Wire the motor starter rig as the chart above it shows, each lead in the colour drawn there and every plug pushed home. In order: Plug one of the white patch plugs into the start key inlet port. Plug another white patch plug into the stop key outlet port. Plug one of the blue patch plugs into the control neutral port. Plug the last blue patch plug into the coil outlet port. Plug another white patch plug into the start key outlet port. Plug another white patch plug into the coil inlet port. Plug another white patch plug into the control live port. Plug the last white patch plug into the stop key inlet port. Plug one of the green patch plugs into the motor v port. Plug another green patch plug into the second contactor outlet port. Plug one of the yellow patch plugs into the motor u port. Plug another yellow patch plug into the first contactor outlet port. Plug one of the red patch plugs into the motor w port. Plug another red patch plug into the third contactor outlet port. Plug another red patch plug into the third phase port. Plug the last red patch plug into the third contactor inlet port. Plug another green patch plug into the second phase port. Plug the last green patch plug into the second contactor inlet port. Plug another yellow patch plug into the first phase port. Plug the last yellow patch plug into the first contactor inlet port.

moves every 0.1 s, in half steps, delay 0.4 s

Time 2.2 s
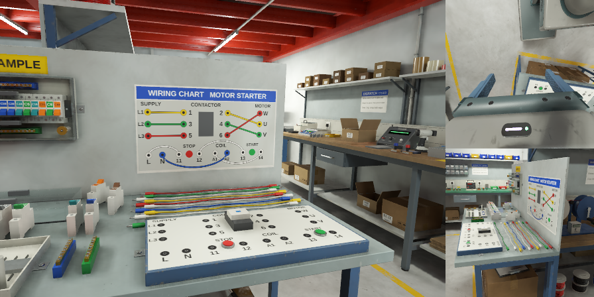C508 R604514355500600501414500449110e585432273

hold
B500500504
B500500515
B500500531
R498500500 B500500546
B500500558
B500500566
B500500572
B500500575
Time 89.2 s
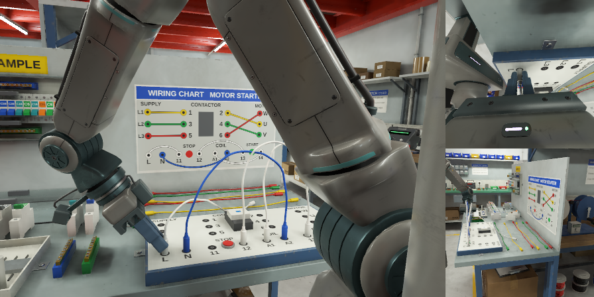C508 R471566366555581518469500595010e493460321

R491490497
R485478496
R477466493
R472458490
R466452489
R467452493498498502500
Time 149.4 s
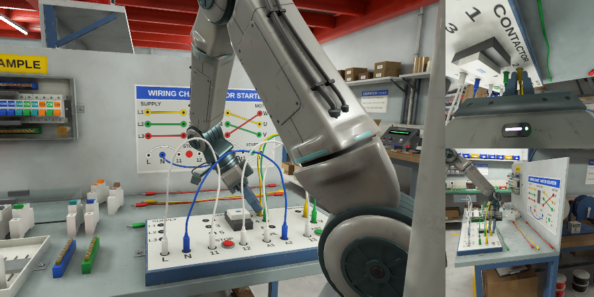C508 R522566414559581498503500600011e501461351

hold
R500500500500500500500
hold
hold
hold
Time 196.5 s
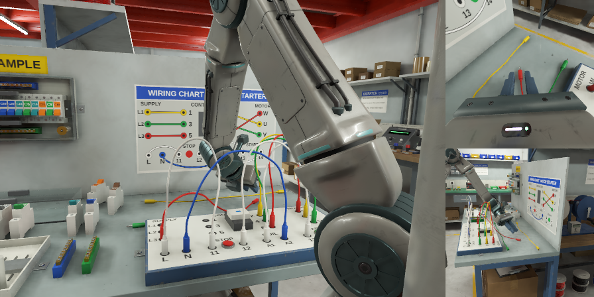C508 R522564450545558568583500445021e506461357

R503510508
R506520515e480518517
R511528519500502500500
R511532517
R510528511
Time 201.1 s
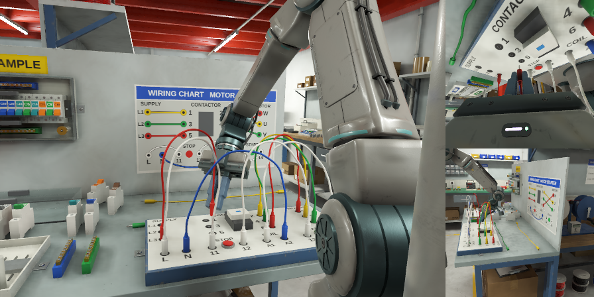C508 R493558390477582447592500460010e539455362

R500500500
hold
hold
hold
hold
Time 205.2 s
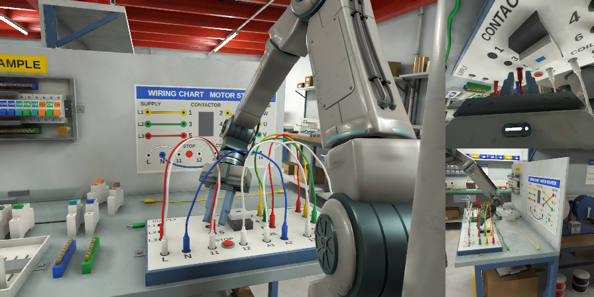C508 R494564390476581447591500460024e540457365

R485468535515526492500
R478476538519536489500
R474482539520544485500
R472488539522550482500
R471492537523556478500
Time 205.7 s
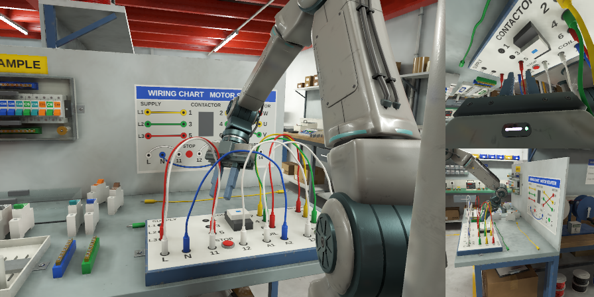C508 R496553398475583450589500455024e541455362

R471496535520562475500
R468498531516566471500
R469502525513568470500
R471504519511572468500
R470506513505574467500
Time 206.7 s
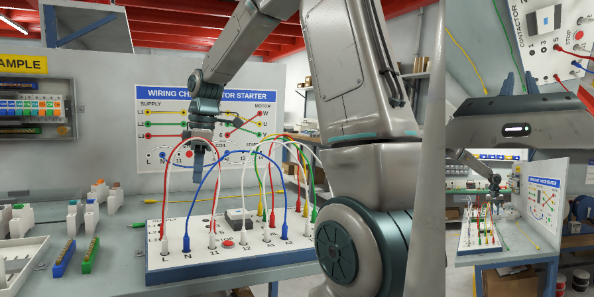C508 R481548414494600499505500400024e530452350

R467514497478586475500
R467514495474586478500
R467514495471586482500
R465516495468586487500
R467514495467584493500
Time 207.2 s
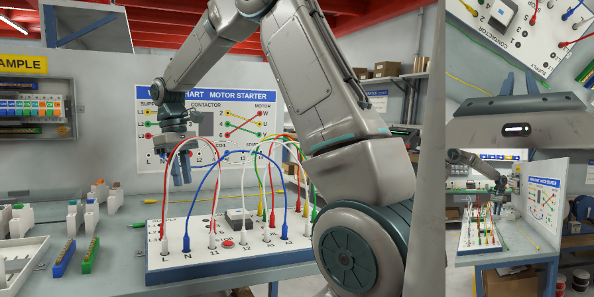C508 R473551415518597484436500423024e515460363

R469514495467582499500
R469516497468580503500
R471516496471578507500
R473516496473574510500
R475516494478568512500
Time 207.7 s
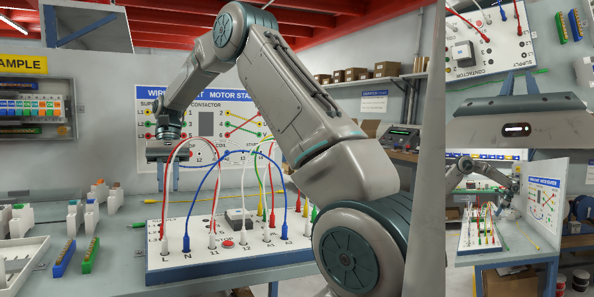C508 R464555413505585447400500491024e507473377

R477516495482560513500
R479518495486552512500
R483518495490542512500
R485518494493530509500
R487520494497514505500
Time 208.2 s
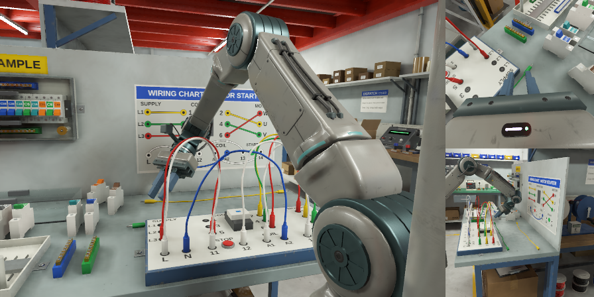C508 R456559412459568439418500557024e514474382

R491518493
hold
hold
hold
R493508497500502502500
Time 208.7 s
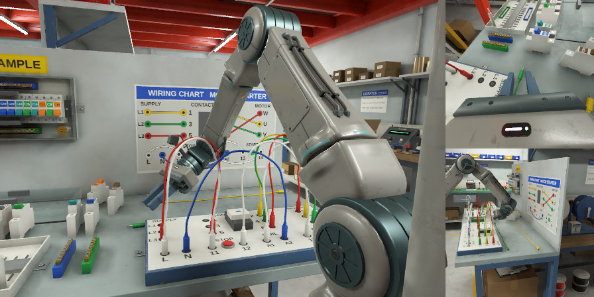C508 R451564411434558451441500580024e518472381

R485520494500504502500
R482528491
R484530490
R491528491
R495522495
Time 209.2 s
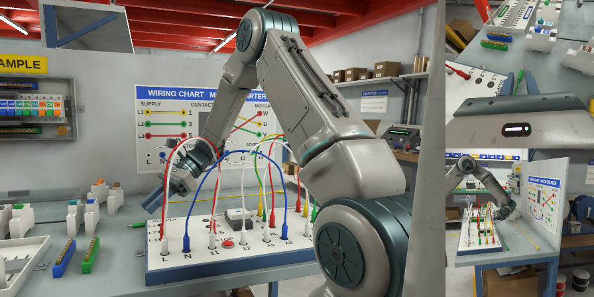C508 R450566410434557452441500581024e517472382

R500514498
R500510500
hold
hold
R500500500500500500476
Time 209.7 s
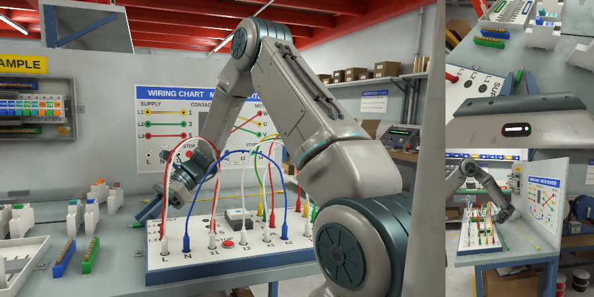C508 R447573408433557452442500581024e515475384

hold
hold
hold
hold
R500492500
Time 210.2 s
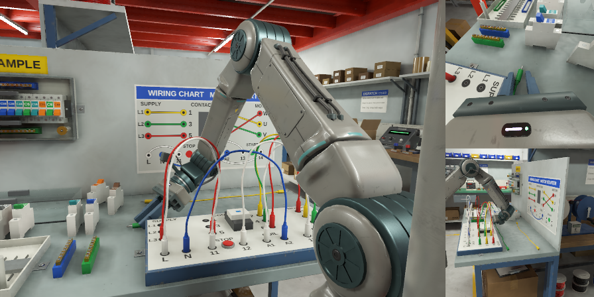C508 R447574408433557452442500581015e515476385

R500482500502500498500
R496472501508504489500
R491470497517508477500
R491468491523512464500
R496468488527516453500
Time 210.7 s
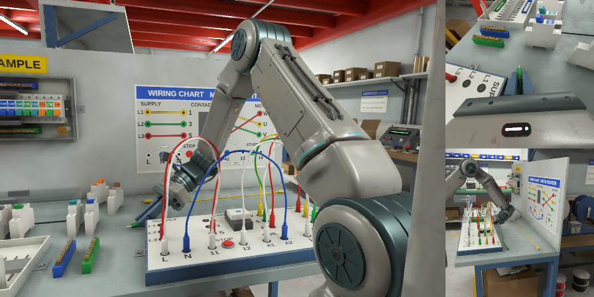C508 R447573408433557452442500581011e515476385

R501470484530518447500
R509474478530518443500
R515476477529518441500
R521478477527518439500
R526482472525520437500
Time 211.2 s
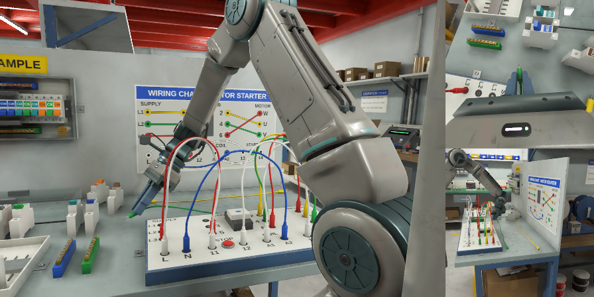C508 R445565407450581471451500587011e512464368

R532484469524520435500
R538486468522520436500
R541488467516518437500
R544492469513516441500
R544496469510514448500
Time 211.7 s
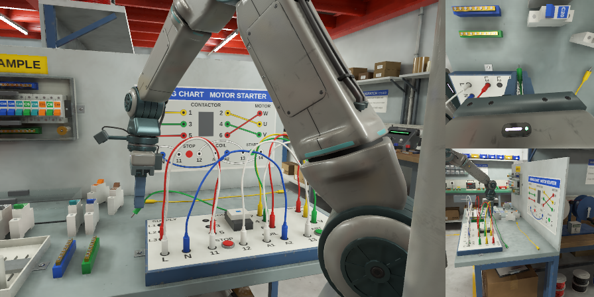C508 R450559400497600499468500595011e505458346

R540500472508512458500
R533504477505510469500
R520512487501506482500
R509516495
R502512500
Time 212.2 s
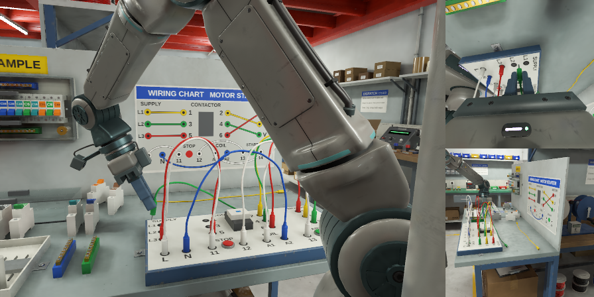C508 R461557391547588509482500598011e492462337

hold
R500500500
hold
hold
R500504500
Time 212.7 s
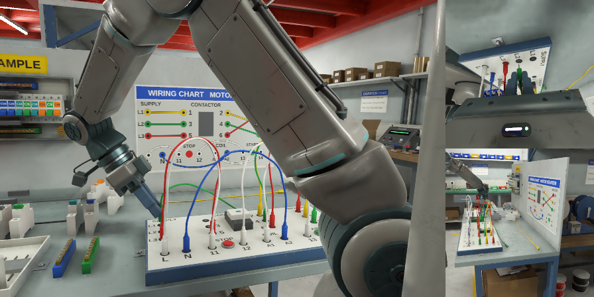C508 R464559389557582508486500599011e487465335

R500510500
R500512500
R502510502
R504508501
R504506501
R502506502
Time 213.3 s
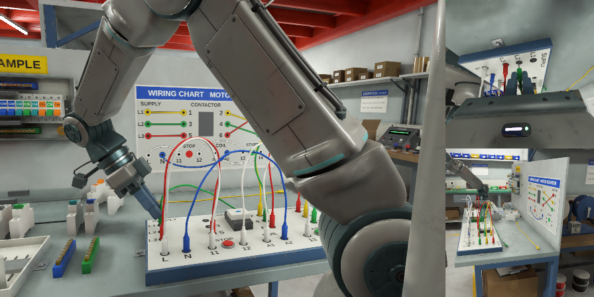C508 R464561389556582508486500599011e487465336

R500508500
R500510500
R500512498
R500516498
R500518498500500500500
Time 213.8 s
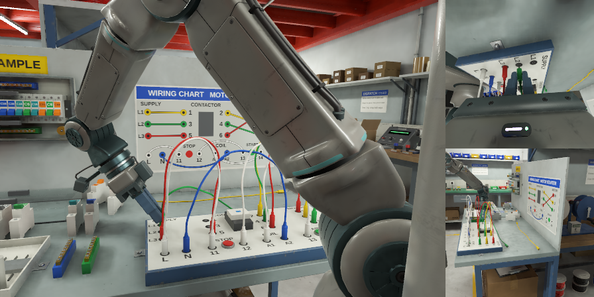C508 R465563389556582508486500599011e486466336

R500516500
R500520500
R502522500
R502522500
hold
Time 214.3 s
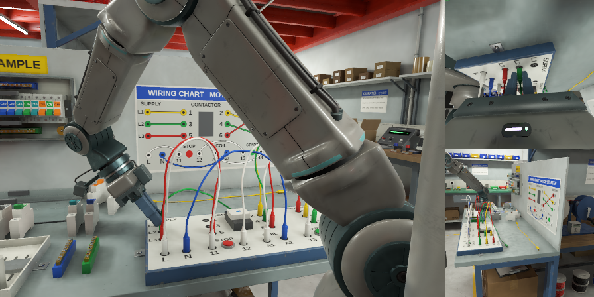C508 R465564389557582508486500599011e485467336

R500508500
R500504500
R500502500
R500500500
hold
hold
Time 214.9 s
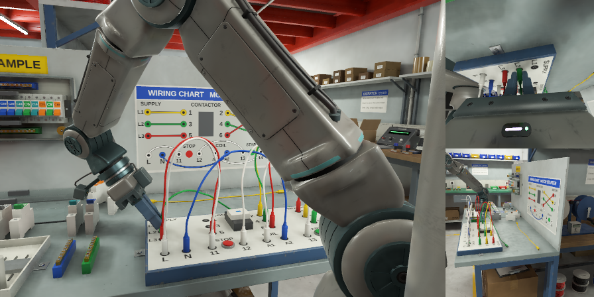C508 R465566389558581508486500599011e484468336

R500500500500500500513
hold
hold
hold
R498496500
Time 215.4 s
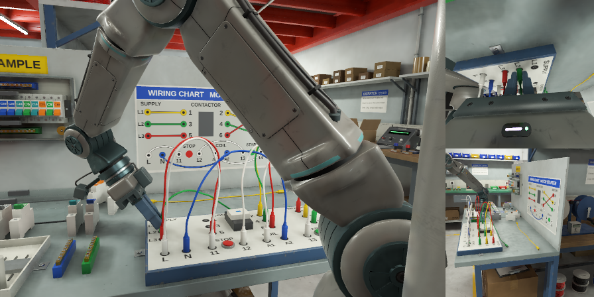C508 R465566389557582508486500599011e484467336

R492486499
R483474497
R473464496
R469456495
R465450495
R468454503499494504500
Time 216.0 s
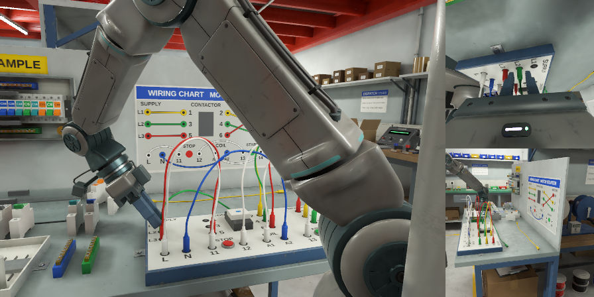C508 R464564389557582508486500599024e484467336

R475462520498484510500
R487470536495472519500
R495476545494462525500
R504482552490456528500
R511488557485450531500
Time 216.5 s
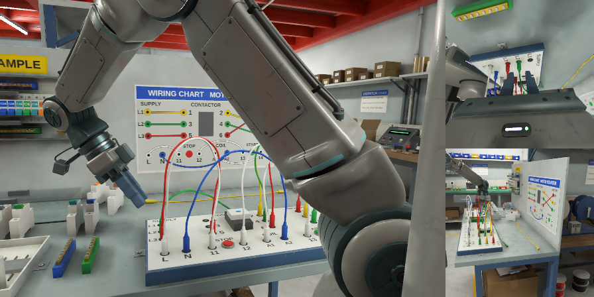C508 R455552388555583509483500599024e485466335

R521492559481444531500
R533496558478440530500
R542500550476438526500
R549502545473436524500
R559504539471434521500
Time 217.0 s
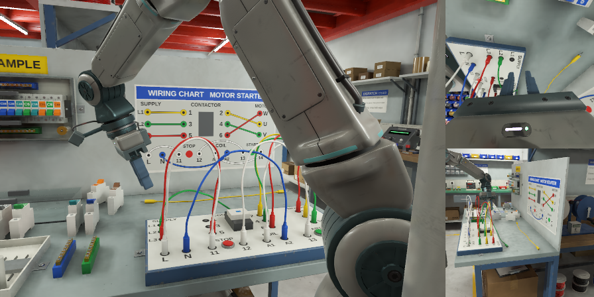C508 R456547402528595517447501585024e498459338

R566506536470432515500
R570510534469430511500
R576512531467428507500
R582514530466426503500
R585514529465424499500
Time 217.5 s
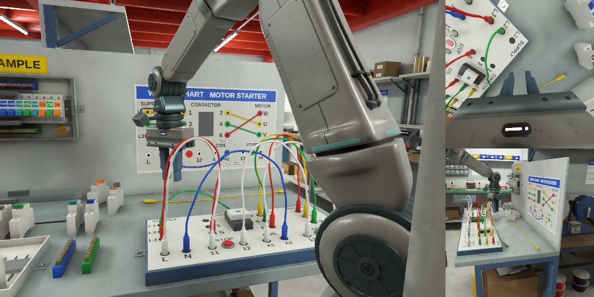C508 R469547414501600501409500541024e514454346

R587514529465422493500
R591516528466422487500
R591518528469420483500
R591516528471420480500
R591516528474420476500
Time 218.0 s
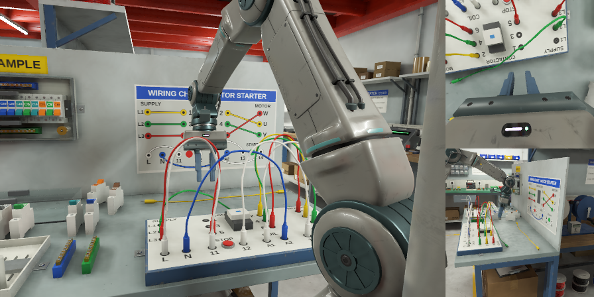C508 R490551422507596472403500475024e517460362

R589518529479420471500
R585520525485424470500
R579520524489428471500
R572520521493432471500
R566520518498438474500
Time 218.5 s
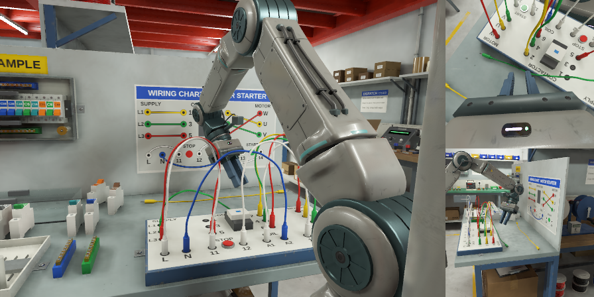C508 R514555430548582467444499417024e515468376

R557518515501448478500
R548520511501458482500
R535520507502470488500
R521520503
R510516500
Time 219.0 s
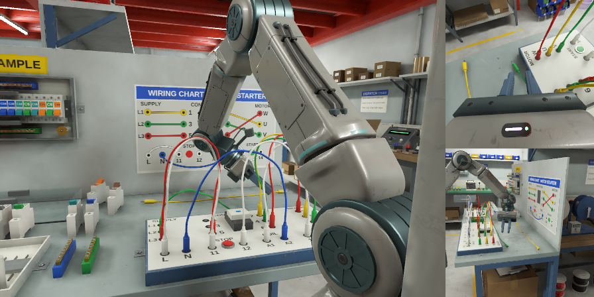C508 R534561436578563500501499400024e513468374

hold
hold
hold
R507510503500496502500
R515520504500494502500
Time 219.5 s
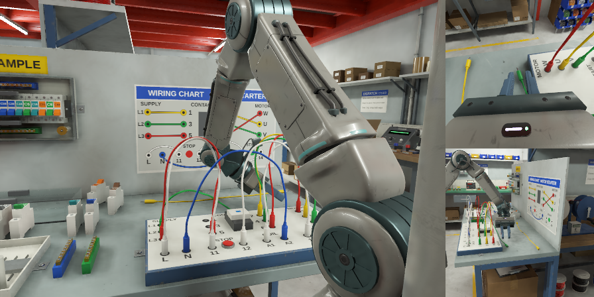C508 R541565438581557515518500402024e512467373

R521528505
R519532505500498500500
R512528502
R506522499
R502514500
